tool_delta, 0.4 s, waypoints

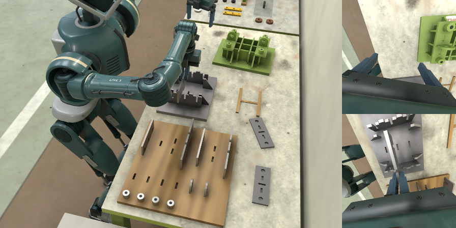R 54 870 1064, -1 100 0, 97 1 -25, 6. L 137 856 1463, 0 100 1, 81 1 -58, 110. Base. Camera 1875, 0 71 70, 100 0 0

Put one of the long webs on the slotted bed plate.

R561509518499501500494 L500500500500500500500
